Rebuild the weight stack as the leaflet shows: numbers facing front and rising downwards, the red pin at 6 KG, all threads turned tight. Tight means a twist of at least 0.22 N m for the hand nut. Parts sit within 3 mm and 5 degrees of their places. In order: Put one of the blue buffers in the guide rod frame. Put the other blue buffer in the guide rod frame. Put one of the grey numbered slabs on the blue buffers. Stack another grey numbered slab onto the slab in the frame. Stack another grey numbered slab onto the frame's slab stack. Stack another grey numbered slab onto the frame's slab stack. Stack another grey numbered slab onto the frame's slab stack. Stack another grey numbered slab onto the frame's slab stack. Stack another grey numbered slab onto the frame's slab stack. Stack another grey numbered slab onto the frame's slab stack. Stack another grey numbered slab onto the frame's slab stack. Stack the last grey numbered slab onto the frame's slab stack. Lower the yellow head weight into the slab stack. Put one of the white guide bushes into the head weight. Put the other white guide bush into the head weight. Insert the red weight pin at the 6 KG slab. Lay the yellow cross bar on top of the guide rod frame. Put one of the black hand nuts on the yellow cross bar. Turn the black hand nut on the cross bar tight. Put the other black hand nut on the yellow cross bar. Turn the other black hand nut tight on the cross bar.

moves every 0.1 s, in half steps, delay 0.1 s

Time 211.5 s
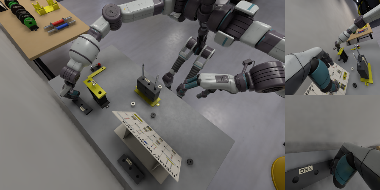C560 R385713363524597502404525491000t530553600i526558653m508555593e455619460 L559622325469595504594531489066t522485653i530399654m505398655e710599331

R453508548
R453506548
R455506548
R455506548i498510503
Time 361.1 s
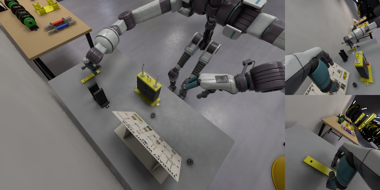C560 R405706423500600500430500571025t524527633i525590635m508554593e473651507 L559622325469595504594531489066t522485653i530399654m505398655e710589339

R476528474
R478542473
R484548482
R492546492
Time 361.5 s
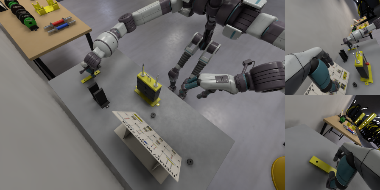C560 R401712418501600500430500571025t524527633i525590635m508554593e474652501 L559622325469595504594531489066t522485653i530399654m505398655e710589339

R497536497e505508495
R500526500
R500520500
R500512500
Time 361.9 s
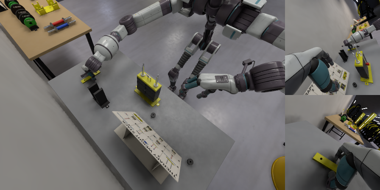C560 R400719417500600500430500571025t524527633i525590635m508554593e476654498 L559622325469595504594531489066t522485653i530399654m505398655e710589339

hold
hold
Rt500502500i500499501
Rt500505500i500496501
Ri500495501
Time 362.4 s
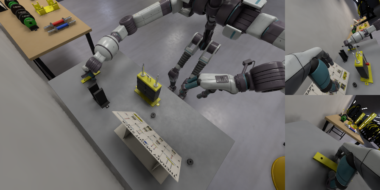C560 R400720417500600500430500571024t524528633i525589635m508554593e476655498 L559622325469595504594531489066t522485653i530399654m505398655e710589339

Ri501495500
Rt500502500i501495500
R500504500i501495500
Rt500502500i500495500
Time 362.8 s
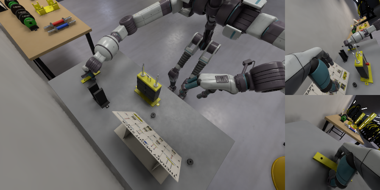C560 R400720417500600500430500571016t524532633i526583635m508554593e476655498 L559622325469595504594531489066t522485653i530399654m505398655e710589339

Rt500503500i500500501
Rt500499500
Rt501504498i501494498m500500498
Rt501511495i502488495m500499496
Rt502516494i503484493
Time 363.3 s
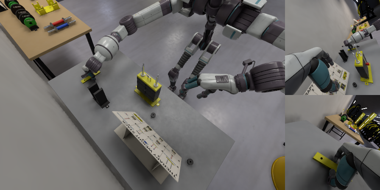C560 R400720417500600500430500571013t524534633i526580635m508554592e476655498 L559622325469595504594531489066t522485653i530399654m505398655e710589339

Rt501515494m501500496
R500494500t501516494i502484493m501500496
R500488500i502484493m500500496
R499480498m500500496
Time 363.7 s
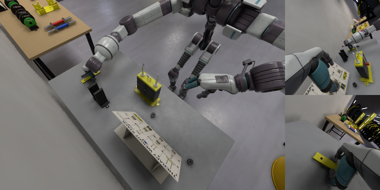C560 R400720417500600500430500571012t524535633i526580635m509554587e476655498 L559622325469595504594531489066t522485653i530399654m505398655e710589339

R500476500m500500496
R500470500
R500464500m500500496
R500456500
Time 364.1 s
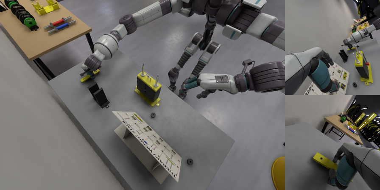C560 R400715417500600500430500571011t524535633i526580635m509554582e475653499 L559622325469595504594531489066t522485653i530399654m505398655e710589339

R500458500
R500472500m500502499
hold
hold
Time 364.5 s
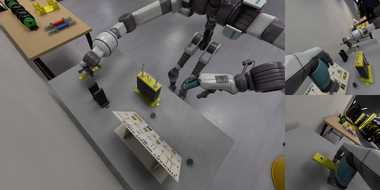C560 R400708417500600500430500571012t524535633i526580635m509555579e474651500 L559622325469595504594531489066t522485653i530399654m505398655e710589339

hold
R513476494
R528454490e494484508
R549430482e492480508
R564418478e491478505
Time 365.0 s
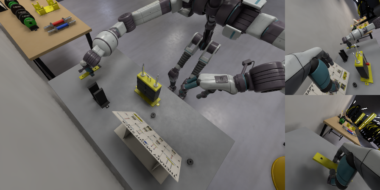C560 R402704416500600500430500571012t524535633i526580635m509556579e474650500 L558622325469595504594531489066t522485653i530399654m505398655e710589339

R575414471499496498500e490472501
R581414469501492498500e481436505
R586414467501480498500e477420515
R589414469501464498500e480428524
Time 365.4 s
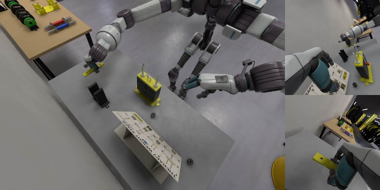C560 R418687410499600500427500569012t524535633i526580635m509556579e471642502 L559622325469595504594531489066t522485653i530399654m505398655e710590339

R595418467501452498500e481424528
R599418466499446498500e481400528
R602422463499440496500e485398527
R604424463501438496500e491428521
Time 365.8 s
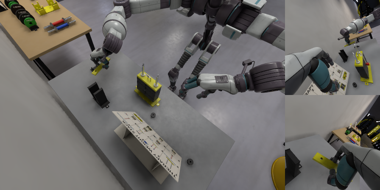C560 R437670403498600500409498542012t524535633i526580635m509556579e466624507 L559622325469595504594531489066t522485653i530399654m505398655e710589339

R606432464501436496500e496458516
R606432462499434498500e498468509
R608436461499432498500e498472509
R611442458499432496500e500476500
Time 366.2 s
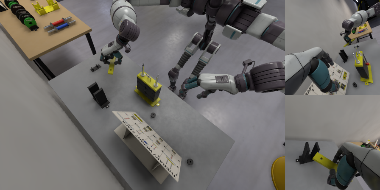C560 R460655396499600500400499496012t524535633i526580635m509556579e465613510 L559622325469595504594531489066t522485653i530399654m505398655e710589339

R613446458499432496500e502478491
R615450457499434498500e501482487
R617458457499440498500e504486470
R619464456499450496500e505488459
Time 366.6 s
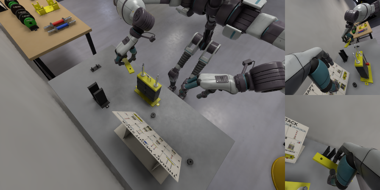C560 R483644387499600500414499449012t524535633i526580635m509556579e465608508 L559622325469595504594531489066t522485653i530399654m505398655e710589339

R617476457499468496500e509488442
R609486459499486498500e514492423
R586498467e514498432
R558508477e510498456
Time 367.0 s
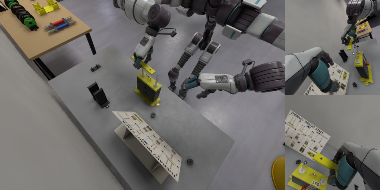C560 R508639378500600499429500430012t524535633i526580635m509556579e467605496 L559622325469595504594531489066t522485653i530399654m505398655e710590339

R528508490
hold
hold
hold
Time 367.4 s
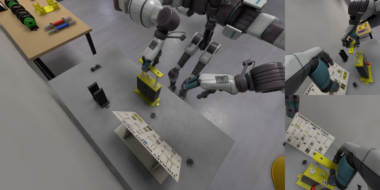C560 R516640375500600500429500430012t524535633i526580635m509556579e469605489 L559622325469595504594531489066t522485653i530399654m505398655e710589339

hold
R502498499
hold
R501500502
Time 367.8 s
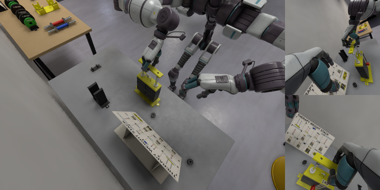C560 R516640375501600499429500429012t524535633i526580635m509556579e469605489 L559622325469595504594531489066t522485653i530399654m505398655e710589339

R503506503499500498500
R505512505
R505514503499498498500
R502512499
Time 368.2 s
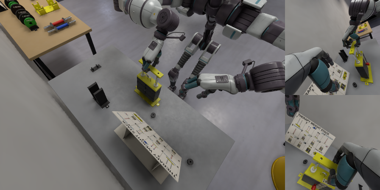C560 R516642376502600499429501429012t524535633i526580635m509556579e469607490 L559622325469595504594531489066t522485653i530399654m505398655e710589339

R500506500
hold
hold
hold
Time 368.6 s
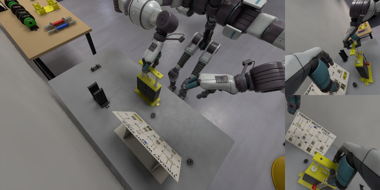C560 R516644376502600499430501429012t524535633i526580635m509556579e469608490 L559622325469595504594531489066t522485653i530399654m505398655e710589339

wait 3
R502496501
hold
hold
R502502501
R502510501
R501514502
R501512502499500498500
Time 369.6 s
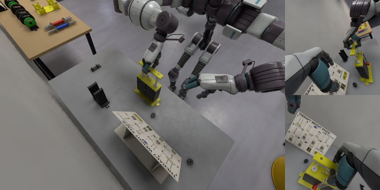C560 R516645376502600499430501429012t524535633i526580635m509556579e469609490 L559622325469595504594531489066t522485653i530399654m505398655e710589339

R502506501
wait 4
Lt500501501i500499501
Lt500507501i501492502m501496500
Lt500517501i502486502m502486501
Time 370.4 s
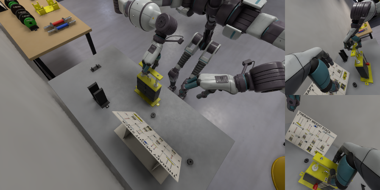C560 R516647376503600499430501429012t524535633i526580635m509556579e469610491 L559622325469595504594531489067t521486653i530398654m505398655e710589339

Lt500523499i503478499m503477500
Lt500521497i503480497m503477499
hold
Lt500505499i501495499
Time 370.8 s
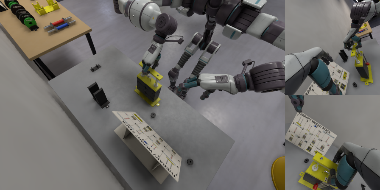C560 R516647376503600499430501429012t524535633i526580635m509556579e469610491 L559622325469595504594531489113t521509653i533375655m508376655e710589339

Lm500498500
hold
hold
R502502501t501508497i502491496
Rt501500500i500499500
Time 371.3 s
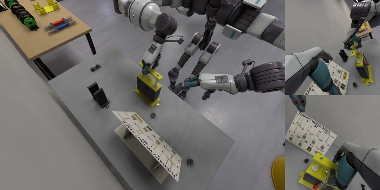C560 R516647376503600499430501429012t524535633i526580635m509556579e469610491 L559622325469595504594531489119t521514652i534370654m509370654e710589339

Rt500499500i500501500
Rt500499500
Rt500499500i500501500
Rt500498500
R500500500t500494502i499505500m500500501
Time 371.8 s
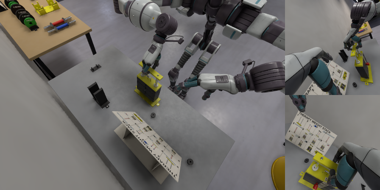C560 R517647376503600499430501429015t524534633i526582636m509556579e469610491 L559622325469595504594531489119t521514652i534370654m509370654e710589339

Rt500492500i499509499m500499506
Rt500494500i499509499m500498509
Rt500497499i500504500m500498509
Rm500500507
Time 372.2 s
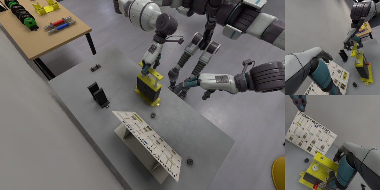C560 R517647376503600499430501429026t524526634i525590635m509554585e469610491 L559622325469595504594531489119t521514652i534370654m509370654e710589339

Ri500499500
R500486500m500501503 L496506499t500492501i500503501m500504500
R500462500 L485516500t500488501i500507501m500507500
R499448502501498502500e499466502 L473536501t500487501i500510501m500510500
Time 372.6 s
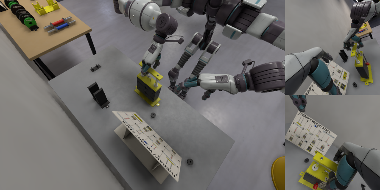C560 R517646376503600499430501429027t524526634i525591635m509554592e469610491 L558622325469595504594531489119t521512652i534371654m509370654e709589339

R493454506499492502500 L463564502499502498500t500489500i500510500m500510500
R474462520495480505500 L455590502498502494500t500489500i500509499m500511500e453508480
R449464541491470507500 L447604503498504492500t500489500i500510500m500511500e440504477
R427464564490462507500 L443610504497504490500t500489500i500510500m500511500e425504475
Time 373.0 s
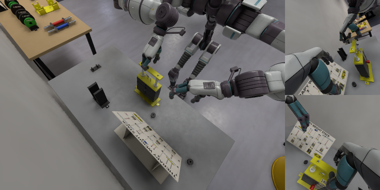C560 R515636378501600498435499424027t524526634i525591635m509555593e468605495 L551635325471596504595529488091t522496653i534384655m509383654e702590336

R410468579488460508500 L443612504497504488500t500489500i500510500m500511500e423510476
R403470583488460508500 L445612505496506487500t500489500i500510500m500511500e417512478
R403472583487460506500 L447614503496506487500i500511500m500511500e413518479
R403474583487460504500 L446614501496506487500t500499500i500505500m500505500e406522483
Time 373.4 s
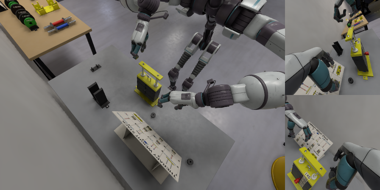C560 R497629392496599489460488409027t524526634i525591635m509555593e465607526 L539659326480598504597520484064t522482653i534397655m509398654e685592331

R401478584486460502500 L448614500496506487500t500499500i500505500m500505500e407524487
R402480581486460502500 L451610503496506485500i500502500m500502500e408530491
R406482578484460500500 L455606504496508485500t501487498i500507499m500507498e407528495
R422486563485462500500 L461588503494506487500t500499500i500502500m500501500e423524499
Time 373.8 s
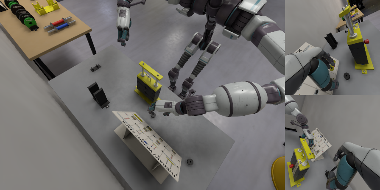C560 R477624409497598478489478403027t524526634i525591635m509555593e470609555 L529684326491600503597509479053t522479653i534405655m509405654e665598328

R447494542489468499500 L475564499495504489500t500494500i500504500m500504500e444518501
R472500520494478500500 L487538499496504493500t499505501i500499500m500498501e465510501
R491500507496490499500 L498516499i500499500
R500500500
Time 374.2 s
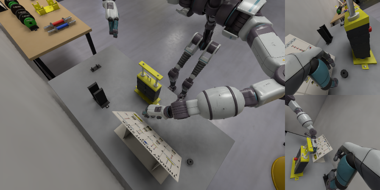C560 R464622418503595470511470405027t524526634i525591635m509555593e474612566 L523699326500600500597500475044t522473653i533409654m509409654e652603328

hold
hold
hold
hold
